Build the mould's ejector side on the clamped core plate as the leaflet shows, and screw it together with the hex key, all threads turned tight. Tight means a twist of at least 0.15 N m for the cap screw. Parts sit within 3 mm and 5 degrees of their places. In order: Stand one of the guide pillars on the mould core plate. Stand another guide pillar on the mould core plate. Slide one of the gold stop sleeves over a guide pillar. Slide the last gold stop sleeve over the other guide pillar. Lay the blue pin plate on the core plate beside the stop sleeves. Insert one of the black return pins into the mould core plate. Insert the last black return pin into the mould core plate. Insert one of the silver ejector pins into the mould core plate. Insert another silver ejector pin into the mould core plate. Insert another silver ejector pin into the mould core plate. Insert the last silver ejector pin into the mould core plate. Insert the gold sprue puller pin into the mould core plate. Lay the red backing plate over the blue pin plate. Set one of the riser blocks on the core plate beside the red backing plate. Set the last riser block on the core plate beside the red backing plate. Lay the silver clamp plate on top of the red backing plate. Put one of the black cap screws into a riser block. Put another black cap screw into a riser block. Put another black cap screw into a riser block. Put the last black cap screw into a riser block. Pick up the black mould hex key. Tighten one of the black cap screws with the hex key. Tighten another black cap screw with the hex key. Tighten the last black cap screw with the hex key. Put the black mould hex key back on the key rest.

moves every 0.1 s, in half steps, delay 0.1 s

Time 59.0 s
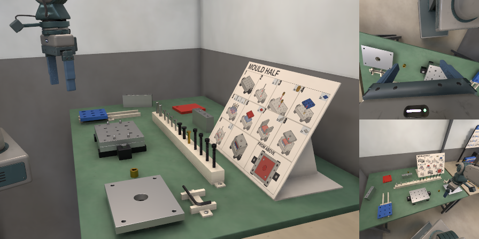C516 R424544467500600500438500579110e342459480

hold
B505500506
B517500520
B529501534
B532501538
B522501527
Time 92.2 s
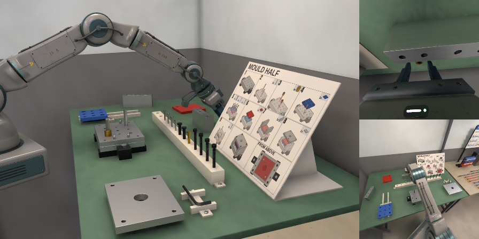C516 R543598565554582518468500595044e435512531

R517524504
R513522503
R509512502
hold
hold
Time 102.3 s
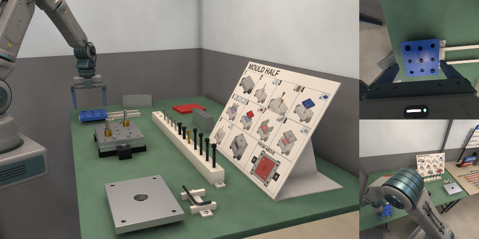C516 R405592601500600500595500532110e382474540

R500500500
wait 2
R502518502501500496500
R505534503504500491500
R504538501504500491500
R504528501503500493500
R504516501
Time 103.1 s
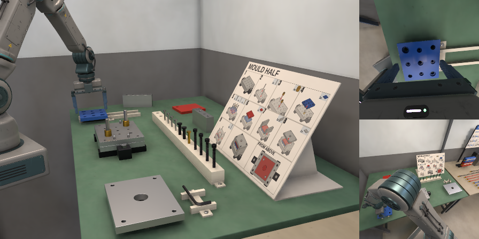C516 R405597602504600502595495532110e382476543

R507506503
R507502503498500502500
R506502501499500504500
R506504501497500507500
R506504501
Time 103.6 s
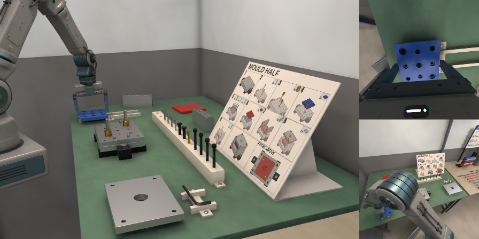C516 R406599602504600502595496532110e383477545

R507506503497500507500
R505510503497500507500
R504516501
R502518502
R502514500
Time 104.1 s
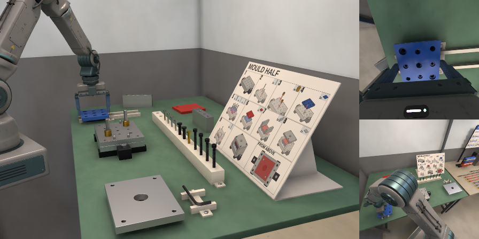C516 R408600602500600500595500532110e386479545

hold
hold
R502504500500500500490
R500504500500500500490
R500500500500500500490
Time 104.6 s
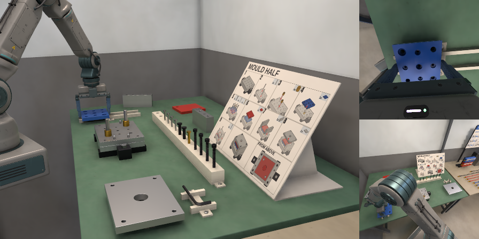C516 R408601603500600500595500532110e387480546

R502484498
R503460495
R509430484
R516412470
R527418445
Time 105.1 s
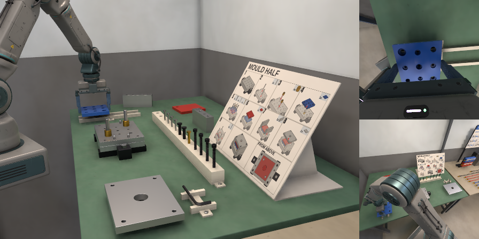C516 R409595601500600500595501532110e385476542

R538434422
R545456408
R548472401
R550480401
R550480399
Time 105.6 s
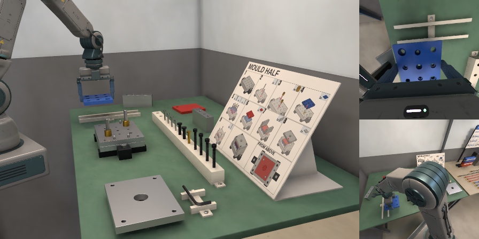C516 R418580582500600500595500532110e381467524

R550480399500502498500
R550480399
R548480401
R550480401
R550482399
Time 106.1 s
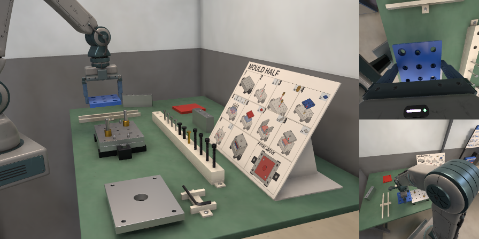C516 R430576556500600500595500532110e378463511

R550482399
R550480401
R548480401
R543486409
R538496422
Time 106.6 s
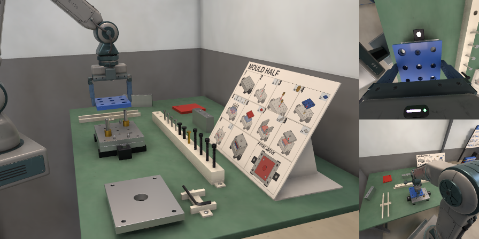C516 R443572530500600500595500532110e377461504

R526510449
R513520475
R503516493
hold
hold
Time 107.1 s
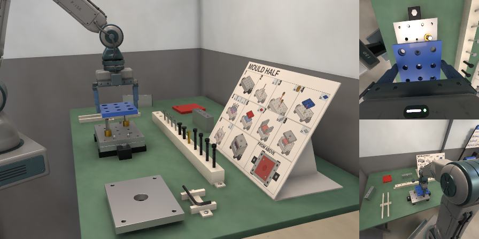C516 R448574518500600500595500532110e381462503

hold
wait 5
R496502509
R490508521500498502500
R490512527
R491512523
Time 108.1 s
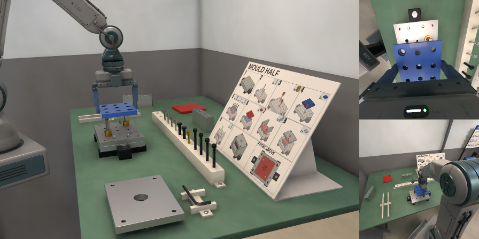C516 R448575520500600500595500532110e381462503

R493510514
R497508505e509502496
R500508500e509502496
R500506498
R498502500
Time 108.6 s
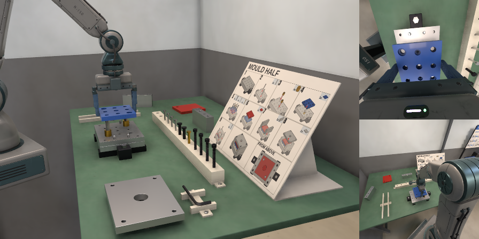C516 R447579523499600500595501532110e383463504

hold
hold
hold
hold
R500510500
R500522500
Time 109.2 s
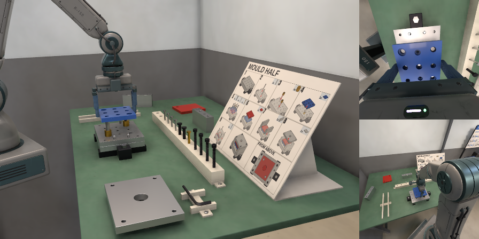C516 R446579523499600500595501532110e384463504

R500530500
R500528500
R500522498
R500514498
R500506500
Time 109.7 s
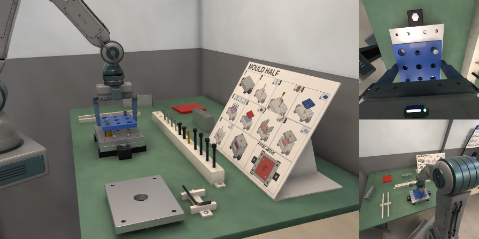C516 R446587523499600500595501532110e389465506

R498500500
hold
hold
R500502500500500500510
hold
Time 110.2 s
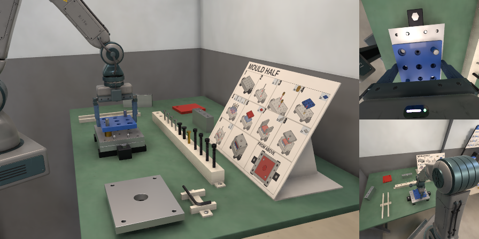C516 R446587523499600500595501532110e389465506

R500500500
R500494500
R500486500
R500480500
R500480500
